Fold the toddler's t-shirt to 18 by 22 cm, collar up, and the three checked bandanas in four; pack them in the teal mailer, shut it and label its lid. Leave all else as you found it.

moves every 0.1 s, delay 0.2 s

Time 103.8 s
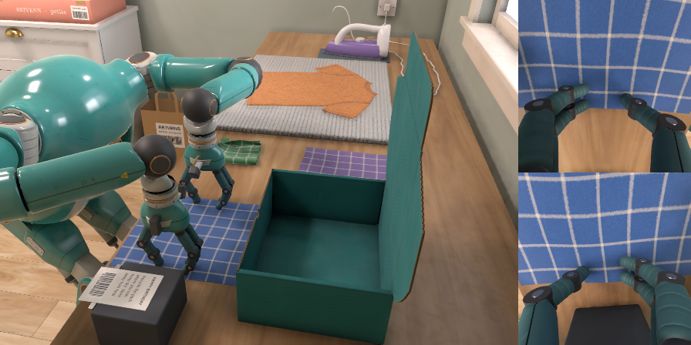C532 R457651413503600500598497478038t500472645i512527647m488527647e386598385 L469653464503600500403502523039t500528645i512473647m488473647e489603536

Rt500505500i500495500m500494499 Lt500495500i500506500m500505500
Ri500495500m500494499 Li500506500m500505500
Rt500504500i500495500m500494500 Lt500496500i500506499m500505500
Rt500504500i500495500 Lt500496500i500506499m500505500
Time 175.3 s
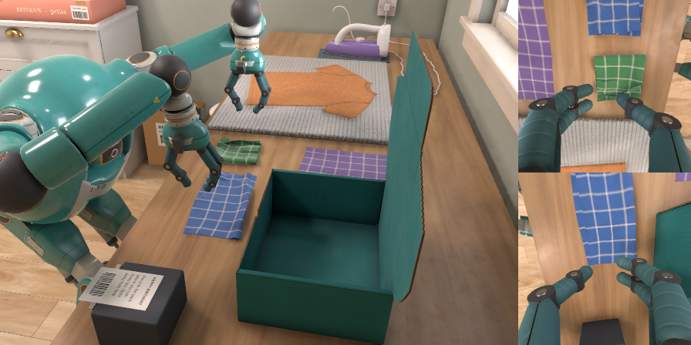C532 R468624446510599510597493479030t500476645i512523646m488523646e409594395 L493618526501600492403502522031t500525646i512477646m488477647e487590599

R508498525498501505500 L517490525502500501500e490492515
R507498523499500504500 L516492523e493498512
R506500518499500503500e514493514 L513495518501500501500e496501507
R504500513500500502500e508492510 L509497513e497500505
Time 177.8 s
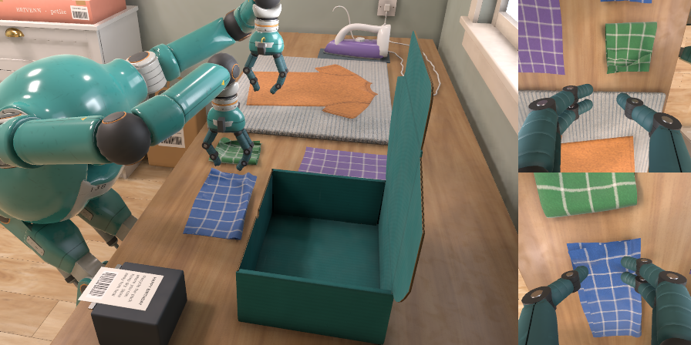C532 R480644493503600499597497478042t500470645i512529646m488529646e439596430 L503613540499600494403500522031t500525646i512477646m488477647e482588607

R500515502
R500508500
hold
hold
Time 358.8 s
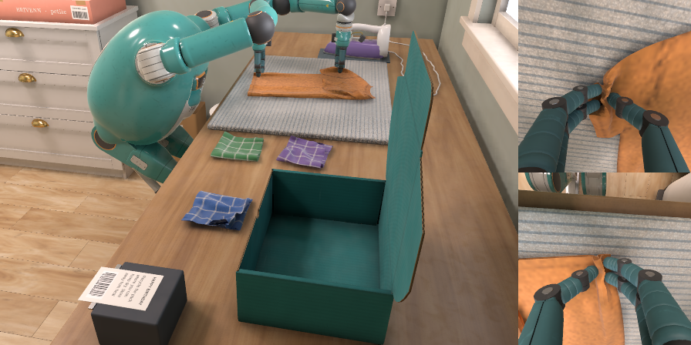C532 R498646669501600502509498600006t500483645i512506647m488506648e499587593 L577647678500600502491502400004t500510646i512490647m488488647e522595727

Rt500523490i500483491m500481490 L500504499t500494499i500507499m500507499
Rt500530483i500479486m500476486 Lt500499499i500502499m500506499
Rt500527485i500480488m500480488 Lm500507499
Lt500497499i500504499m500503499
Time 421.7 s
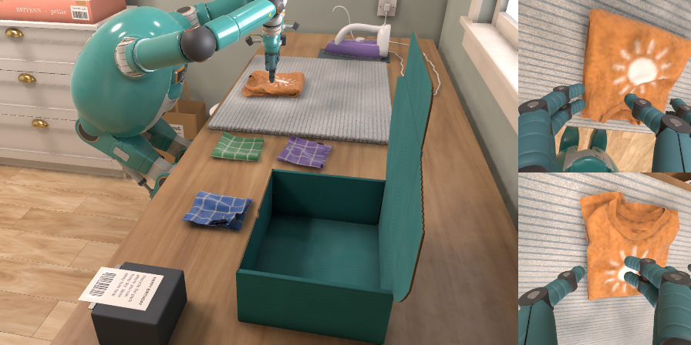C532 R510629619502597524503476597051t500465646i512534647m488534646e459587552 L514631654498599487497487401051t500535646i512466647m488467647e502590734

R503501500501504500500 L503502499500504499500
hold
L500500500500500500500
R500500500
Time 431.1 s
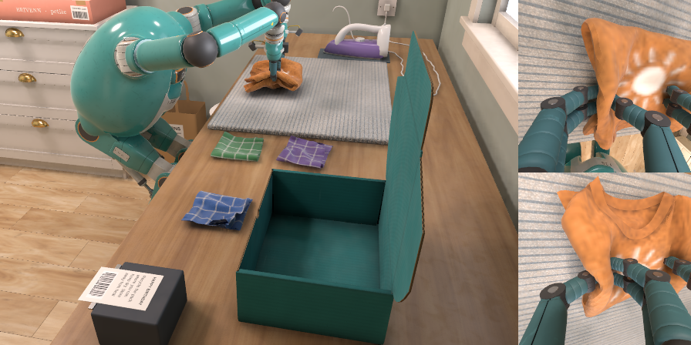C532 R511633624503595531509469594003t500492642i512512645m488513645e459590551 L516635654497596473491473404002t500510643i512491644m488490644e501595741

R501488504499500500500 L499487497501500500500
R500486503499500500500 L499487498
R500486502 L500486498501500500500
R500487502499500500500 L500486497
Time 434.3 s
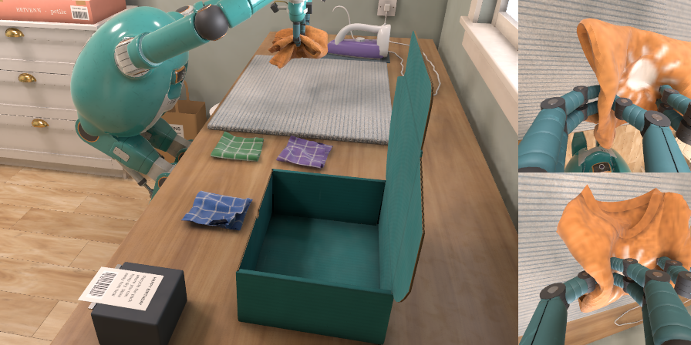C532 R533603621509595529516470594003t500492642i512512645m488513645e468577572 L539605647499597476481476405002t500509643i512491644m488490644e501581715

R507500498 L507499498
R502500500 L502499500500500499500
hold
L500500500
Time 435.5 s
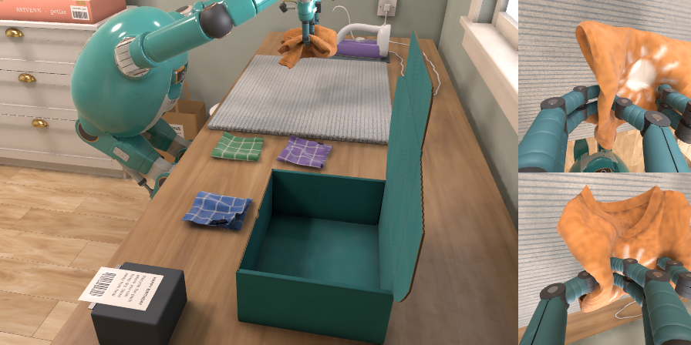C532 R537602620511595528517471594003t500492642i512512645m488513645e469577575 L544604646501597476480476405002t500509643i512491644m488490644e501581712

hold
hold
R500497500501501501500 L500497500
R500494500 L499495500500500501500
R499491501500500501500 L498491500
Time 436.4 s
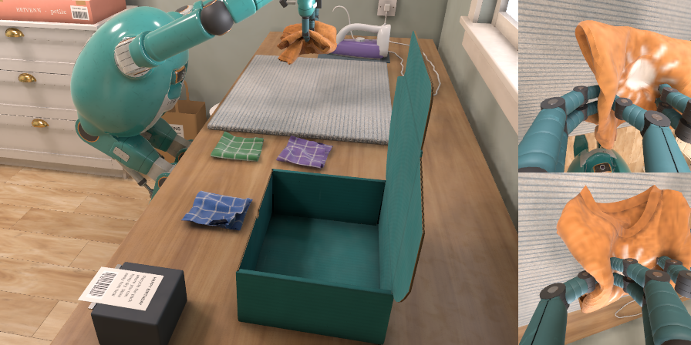C532 R537597620509595528518470594003t500492642i512512645m488513645e469575579 L543599646498597476480476405002t500509643i512491644m488490644e500578709

R499493500500500501500 L499493500
hold
R500499500
hold
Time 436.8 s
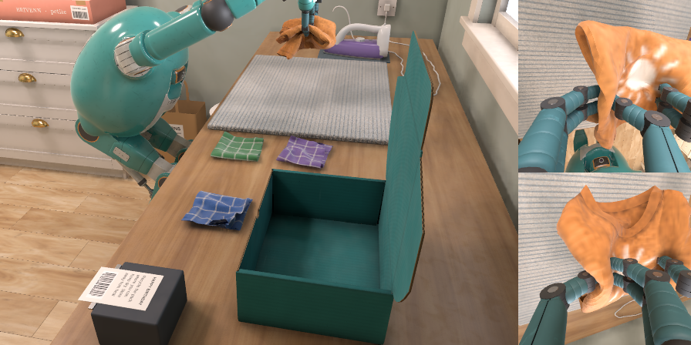C532 R536594620507596528518471594003t500492642i512512645m488513645e469574582 L542596646497597476481476405002t500509643i512491644m488490644e499576707

hold
hold
hold
B501498500
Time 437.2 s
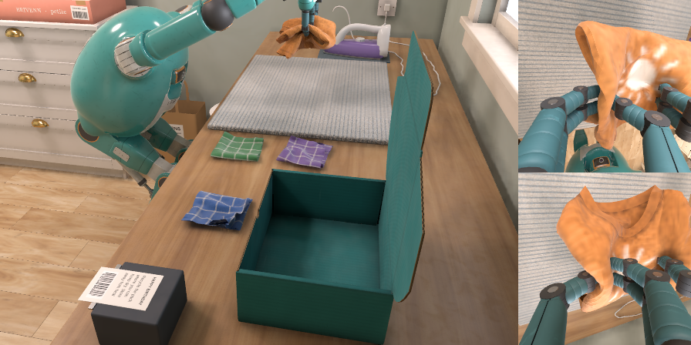C532 R536594620507596528518471594003t500492642i512512645m488513645e469574582 L542596646497597476481476405002t500509643i512491644m488490644e499576707

B501496500
B501494500
B500492500
B501491500
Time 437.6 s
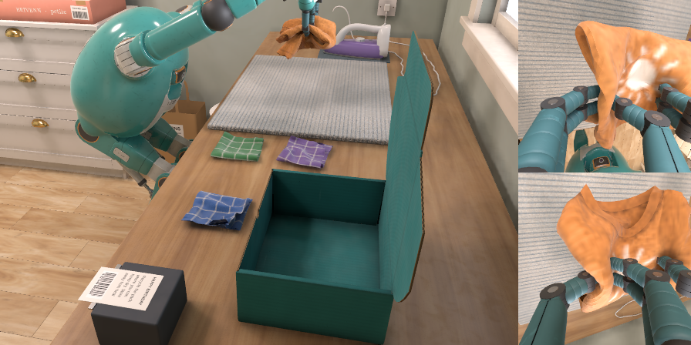C532 R536594619507596528518471594003t500492642i512512645m488513645e469574580 L543597644497597476481476405002t500509643i512491644m488490644e499576706

B501490500
B501488500
B501486500
B502485500
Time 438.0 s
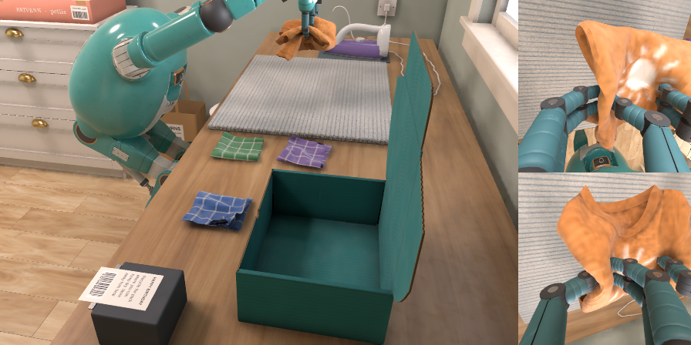C532 R536594615507596528518471594003t500492642i512512645m488513645e469574576 L542597640497597476481476405002t500509643i512491644m488490644e498576701

B502483500
B502481500
B502480500
B502479499
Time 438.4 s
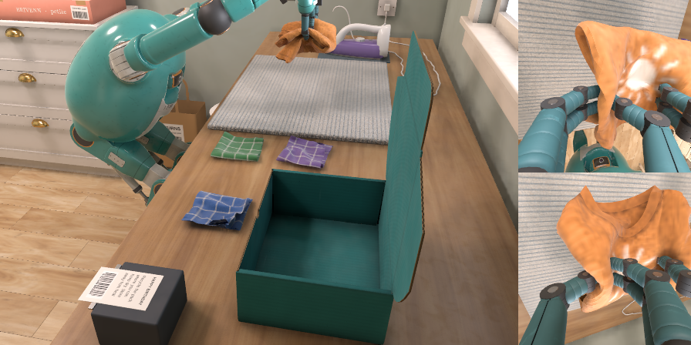C532 R535594607507596528518471594003t500492642i512512645m488513645e468574568 L541597633497597476481476405002t500509643i512491644m488490644e497576694

B502478499
B502476500
B503474500
B503473500
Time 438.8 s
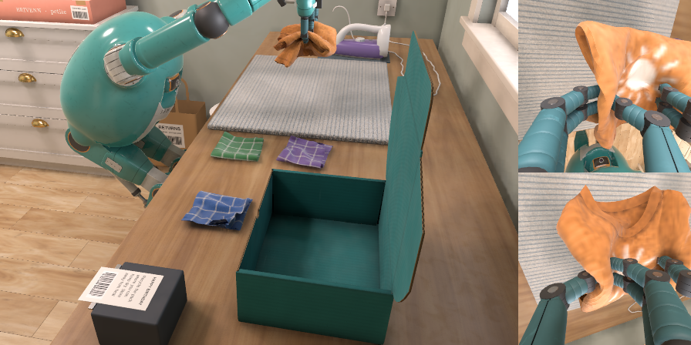C532 R533594597507596528518471594003t500492642i512512645m488513645e467574559 L540596623497597476481476405002t500509643i512491644m488490644e496576684

B503472500
B503471500
B503470500
B503468500
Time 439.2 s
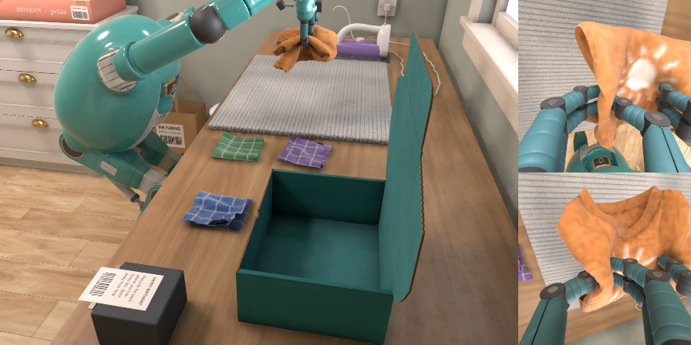C532 R532594585508596528518471594003t500492642i512512645m488513645e465574546 L538596611497597476481476405002t500509643i512491644m488490644e495576672

B503467500
B503467500
B504466499
B504464499
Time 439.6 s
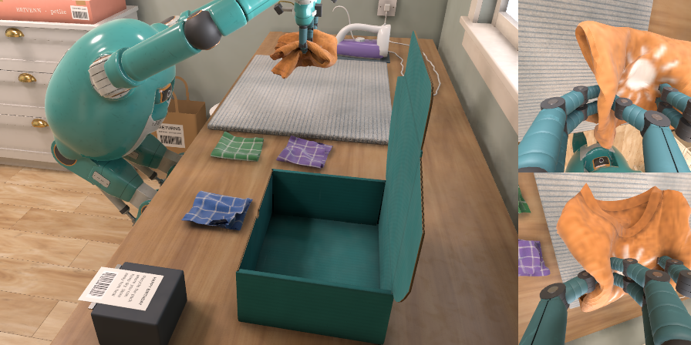C532 R530594571508596528519471594003t500492642i512512645m488513645e463574532 L537596596497597476481476405002t500509643i512491644m488490644e493576658

B504464500
B504463500
B504462500
B504461500
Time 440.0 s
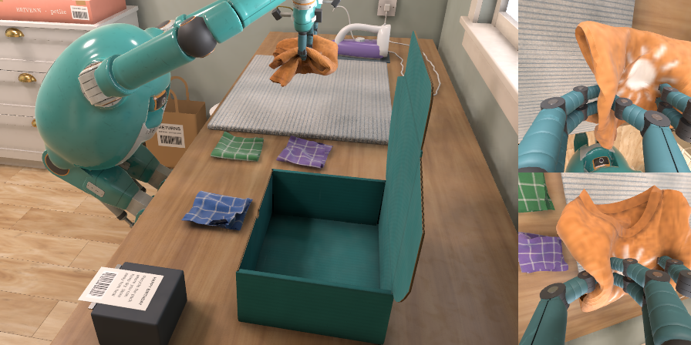C532 R528594555508596528519471594003t500492642i512512645m488513645e462574516 L535596580497597476480476405002t500509643i512491644m488490644e491576642

B503461500
B504461500
B504460500
B504460499
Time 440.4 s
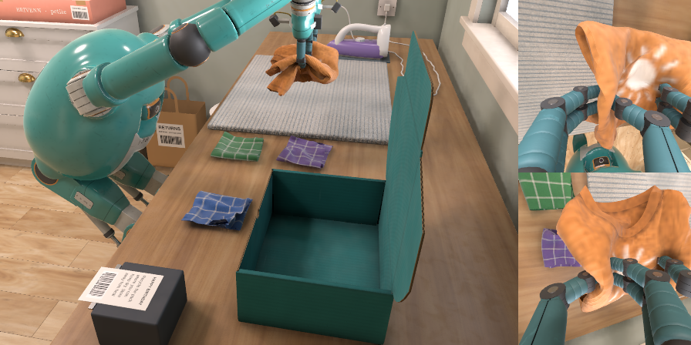C532 R526594538508596528519471594003t500492642i512512645m488513645e459574499 L533596563497597476480476405002t500509643i512491644m488490644e489576625

B504459499
B504459500
B504459500
B504459500
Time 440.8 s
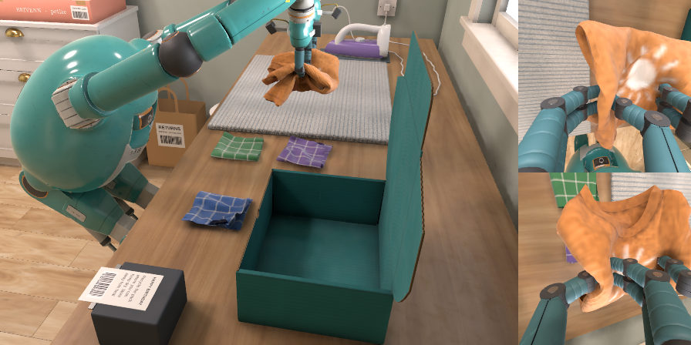C532 R524594520508596528519471594003t500492642i512512645m488513645e457574482 L530596545497597476480476405002t500509643i512491644m488490644e487576607

B504459500
B504459500
B504459499
B505459499
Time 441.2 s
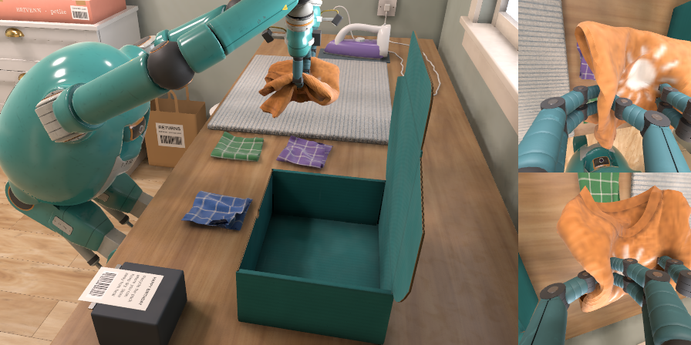C532 R522594502508596528519471594003t500492642i512512645m488513645e455574464 L528596527497597476480476405002t500509643i512491644m488490644e485576589

B505460500
B504460500
B504460500
B504461500
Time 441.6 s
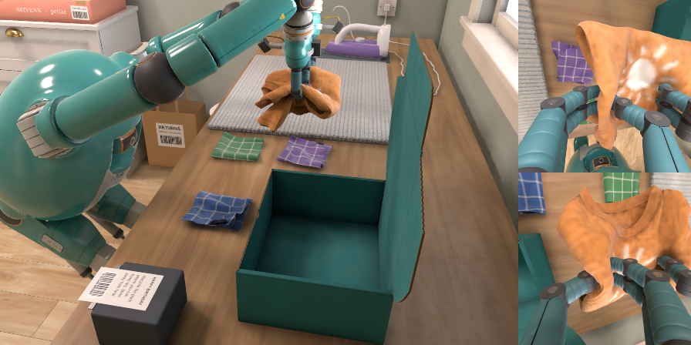C532 R520594484508596528519471594003t500492642i512512645m488513645e453574446 L526597510497597476480476405002t500509643i512491644m488490644e483576571

B504461500
B504462500
B503462499
B503463499
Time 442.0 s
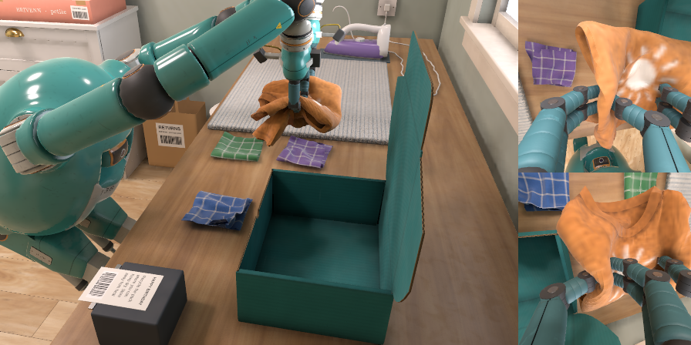C532 R518594467508596528519471594003t500492642i512512645m488513645e451574429 L524596493497597476480476405002t500509643i512491644m488490644e481576554

B504464500
B504465500
L501500500 B504465500
B503466500
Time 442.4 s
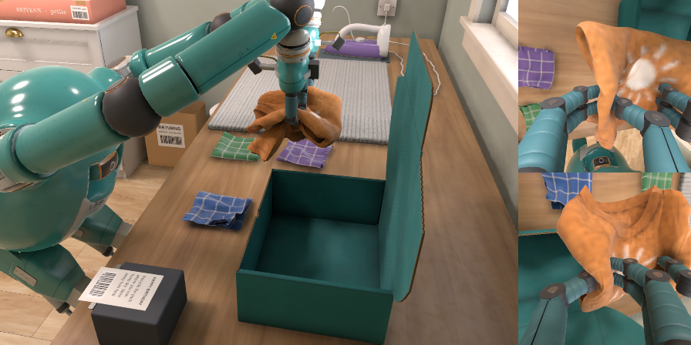C532 R516594451508596528519471594003t500492642i512512645m488513645e448574413 L522596477497597476480476405002t500509643i512490644m488490644e479576538

B503467500
B503469500
B503470500
B503471500
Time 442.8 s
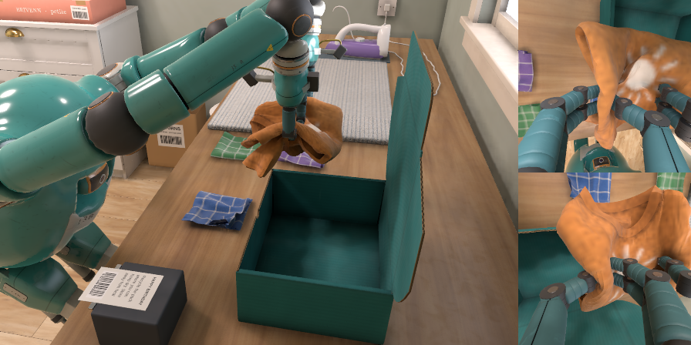C532 R514594437508596528519471594003t500492642i512512645m488513645e447574399 L520596462497597476480476405002t500509643i512490644m488490644e477576524

B503472499
B503473499
B503475500
B502476500
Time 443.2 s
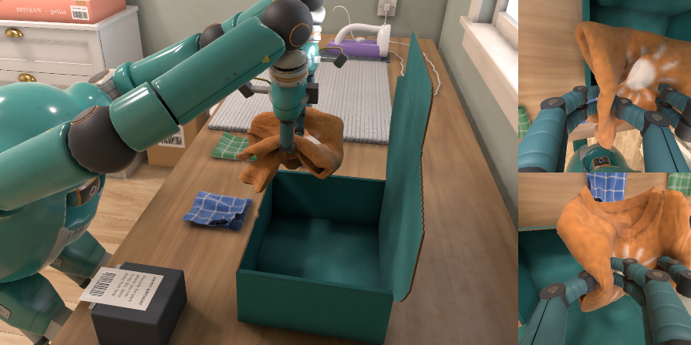C532 R512594424508596528519471594003t500492642i512512645m488513645e445574386 L519596450497597476480476405002t500509643i512490644m488490644e475576511

B502477500
B502479500
B502481500
B502482500
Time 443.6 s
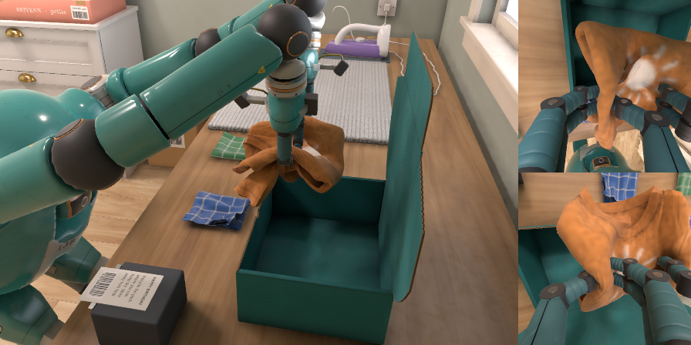C532 R511594414508596528519471594003t500492642i512512645m488513645e444574376 L517596440497597476480476405002t500509643i512490644m488490644e474576501

B502483500
B502485500
B501486500
B501488500
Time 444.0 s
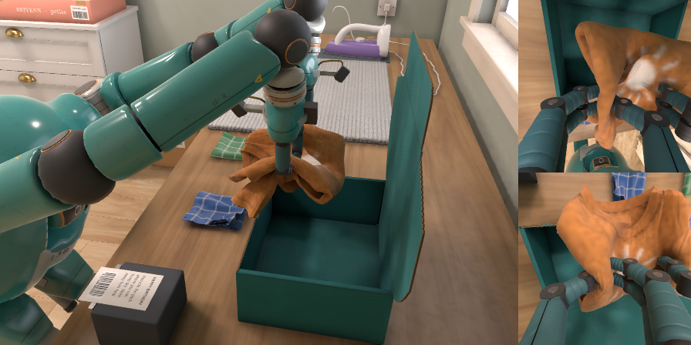C532 R510594407508596528519471594003t500492642i512512645m488513645e443574369 L516596432497597476480476405002t500509643i512490644m488490644e473576494

B501490500
B501491500
B501493500
B500495500
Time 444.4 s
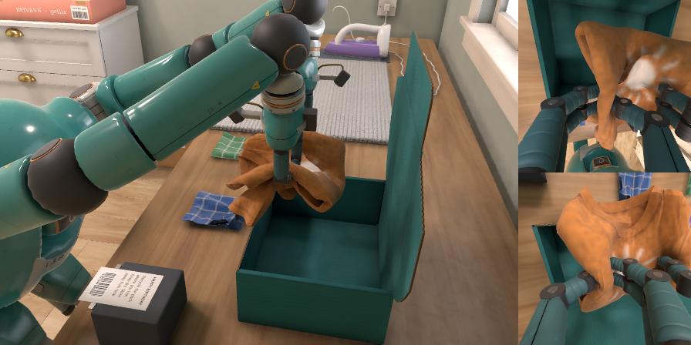C532 R509594402508596528519471594003t500492642i512512645m488513645e442574364 L516596428497597476480476405002t500509643i512490644m488490644e472576489

B500496500
hold
hold
hold
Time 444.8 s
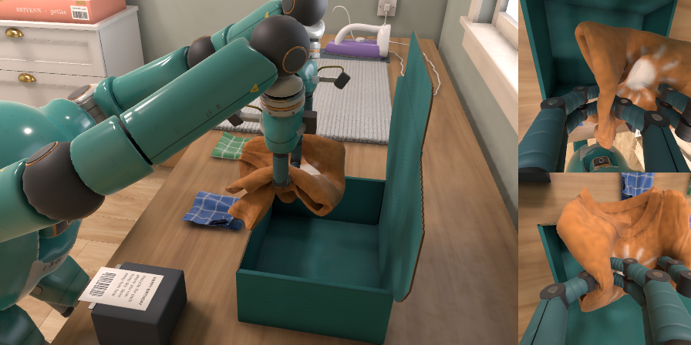C532 R509594401508596528519471594003t500492642i512512645m488513645e442574363 L515596426497597476480476405002t500509643i512490644m488490644e472576487

hold
hold
hold
hold
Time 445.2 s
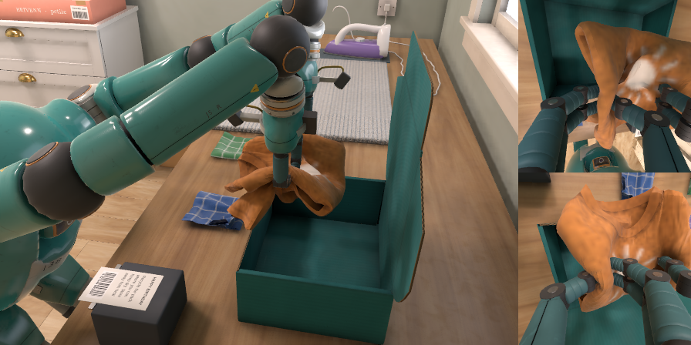C532 R509594401508596528519471594003t500492642i512512645m488513645e442574363 L516596426497597476480476405002t500509643i512490644m488490644e472576488

hold
hold
hold
hold
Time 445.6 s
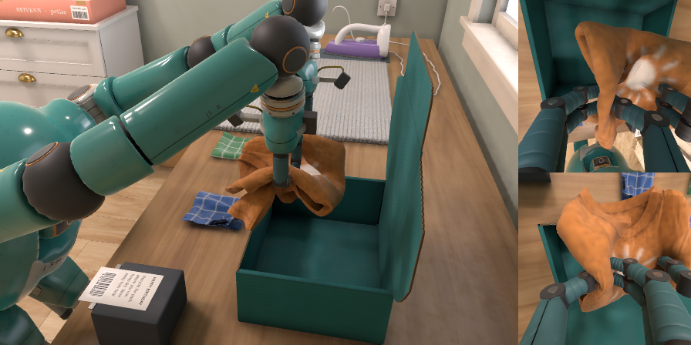C532 R509594401508596528519471594003t500492642i512512645m488513645e442574363 L516596426497597476480476405002t500509643i512490644m488490644e472576488

hold
hold
hold
R506500501500500499500 L505500500
R512501501 L511501501500500499500
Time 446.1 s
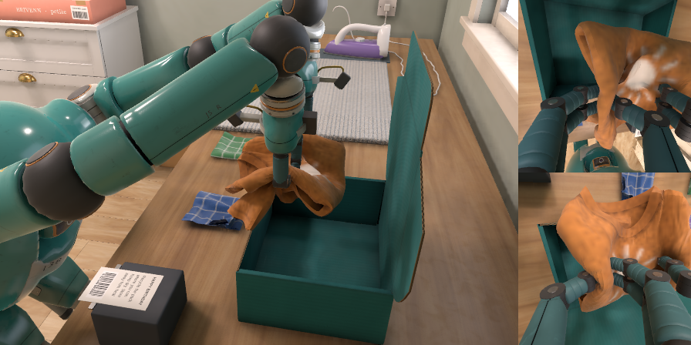C532 R509594401508596528519471594003t500492642i512512645m488513645e442574363 L516596426497597476480476405002t500509643i512490644m488490644e472576488

R518504501499499498500 L517504501500500497500
R521507501499499496500 L521508501499499496500
R520512501500500496500 L519512500499499497500
R517517499500500497500 L517517500499500497500
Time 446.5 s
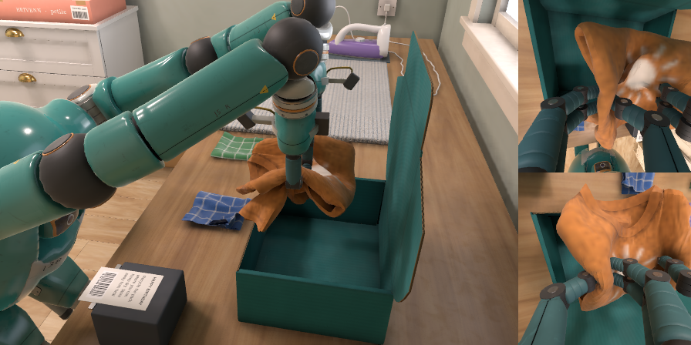C532 R516596401511595528517471594003t500492642i512512645m488513645e445574372 L522598426501597476479476405002t500509643i512490644m488490644e472576484

R513523499499500497500 L513523499499500497500
R509527499499500497500 L509527499500500497500
R504528499 L505528499500500499500
R501527500501500501500 L502527500500500501500
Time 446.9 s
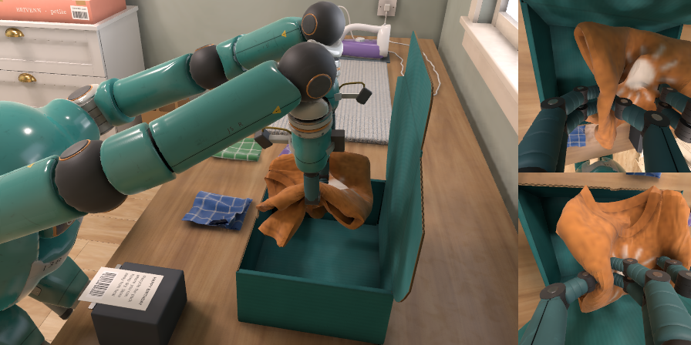C532 R522605401515595527516471594003t500492642i512512645m488513645e447580369 L528608426505597475478476405002t500509643i512490644m488490644e474582486

R499526500 L500526501500500502500
R499524501500500502500e499509489 L499524500
R499519500 L499518500500500501500
R499513500501500501500 L499513500500500501500
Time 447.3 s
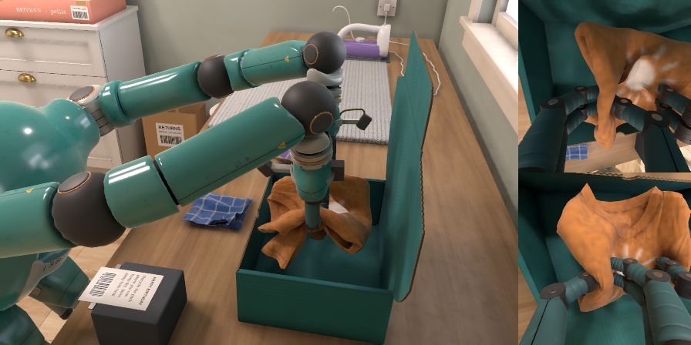C532 R522617401513595527516471594003t500492642i512512645m488513645e447585363 L529619426503597475479476405002t500509643i512490644m488490644e477588491

R499507499 L499507500
hold
hold
hold
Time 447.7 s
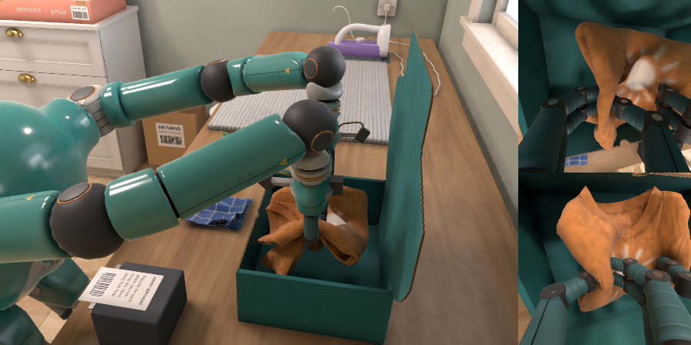C532 R522620401512595528516470594003t500492642i512512645m488513645e447587361 L528623426502597475479476405002t500509643i512490644m488490644e478590492

R500500500
hold
hold
hold
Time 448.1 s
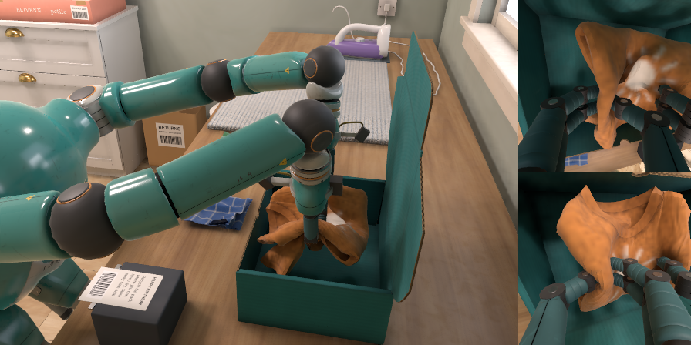C532 R522620401512595528517470594003t500492642i512512645m488513645e447587361 L528623426502597475479476405002t500509643i512490644m488490644e478590492

hold
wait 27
R500502500500500502500 L500502500500500502500
R500505500500500504500 L499505500501500504500
R499508501501500506500 L499508500501500506500
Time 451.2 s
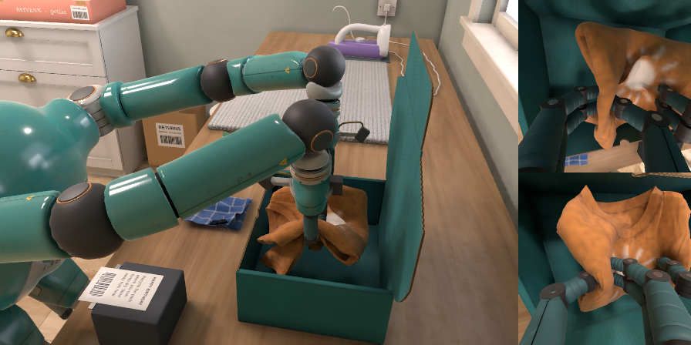C532 R522620401511595528517470594003t500492642i512512645m488513645e447587362 L528623426501597475479476405002t500509643i512490645m488490644e478590491

R497510501502500508500 L498510500501500508500
R495511501502500509500 L496512501502500509500
R493512502501500508500 L493512501502500509500
R491512502501500508500 L491512502502500508500m500517492
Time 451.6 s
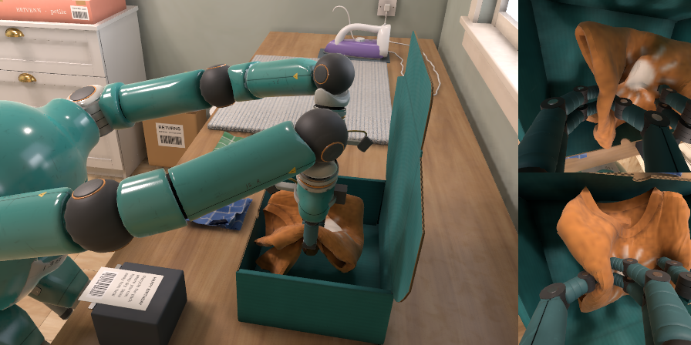C532 R520625401501595530520470593003t500492642i512512645m488513645e450590368 L527627426490597477482476405002t500509643i512490645m488490644e478592486

R490512502502500508500 L491511503502500507500
R491512502502500508500 L491512502501500507500
R492512501501500506500 L492512501501500506500
R495512501 L495512501
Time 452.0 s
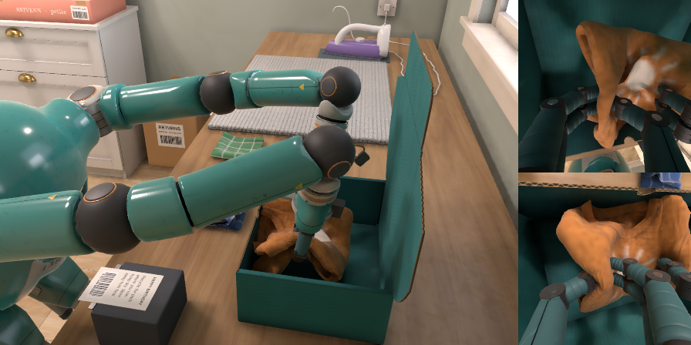C532 R516630402490594533523470593003t500492642i512512645m488512645e451593370 L523632427479596480485477404002t500509643i512490645m488490644e478595484

R499512499500500500500 L499512501500500500500
R501509499500500498500 L502510501
R501507500 L502506500499500498500
R501504499 L501503500
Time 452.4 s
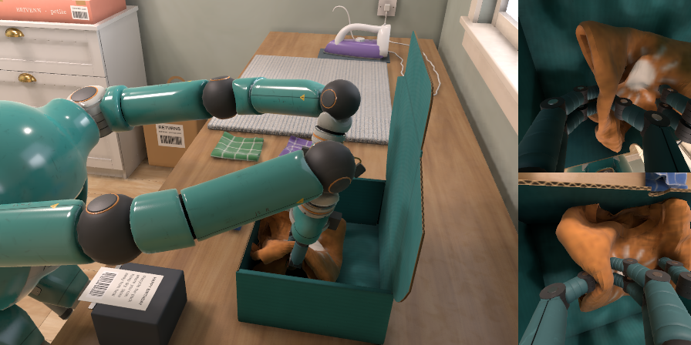C532 R515635402488594533524471593003t500492642i512512645m488512645e451596366 L522637428477595480485477404002t500509643i512490645m488490644e479598486

hold
L500500500
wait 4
L499500500
hold
hold
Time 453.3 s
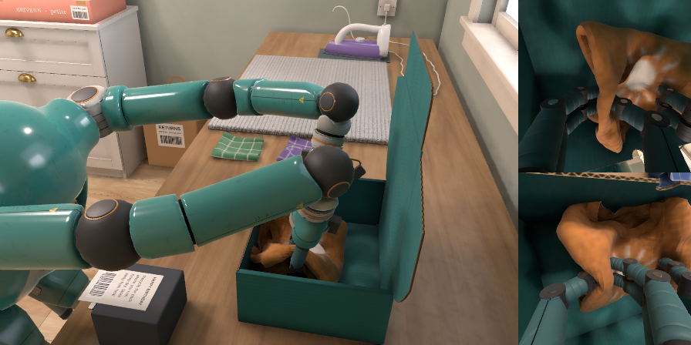C532 R516636402489594533524471593003t500492642i512512645m488512645e451597366 L522638428479596480485476404002t500509643i512490645m488490644e479599488

hold
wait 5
R500500500499500498500 L500500500500500499500
R500500500499500496500 L501500500500500497500
R502500500499500495500 L502500500499499495500
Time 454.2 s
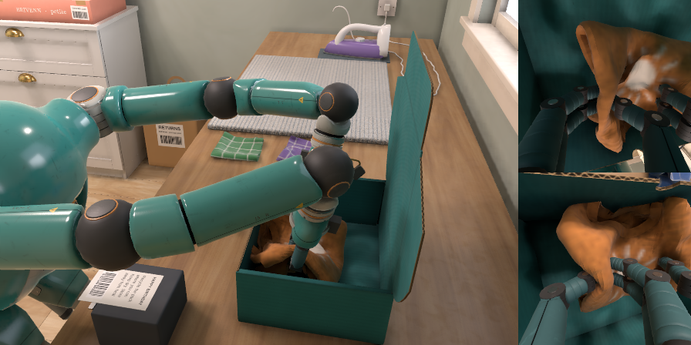C532 R516636402490594532523471593003t500492642i512512645m488512645e451596365 L522638428479596480484476404002t500509643i512490645m488490644e479599488

R503501499499501494500 L503501500499499494500
R504502500499501493500e494496485 L504502500499500493500
R504502499499500493500 L505502499498500492500
R505502499499500493500 L505503498498500493500
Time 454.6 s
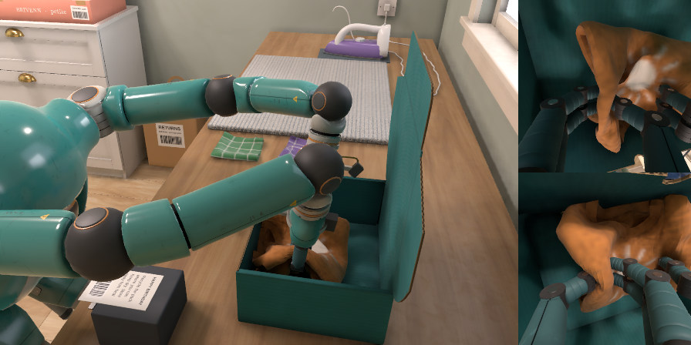C532 R517636402499595530521471593003t500492642i512512645m488512645e449596359 L523639428488597478483477404002t500509643i512490645m488490644e480599493

R507503498499500493500 L507503499498500493500
R509504497499500493500 L509504498499500494500
R510505497499500494500 L511505499499500494500
R509507497499500496500 L510506499499500495500
